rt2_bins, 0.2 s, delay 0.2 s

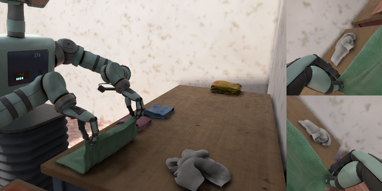R 505 -137 912, 18 1 -98, 98 1 18, 3, tips 13 31 105, 18 47 106, 3 45 106. L 528 117 913, 18 -2 -98, -98 12 -18, 3, tips 13 -30 105, 18 -46 105, 3 -46 106. Base. Camera 912 -646 1214, -41 88 -25, 91 42 1

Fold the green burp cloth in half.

0 113 129 125 128 121 130 255 128 128 128 128 128 128 128 128 128 113 129 125 127 121 128 255 128 128 128 128 128 128 128 128 128 128 128 128
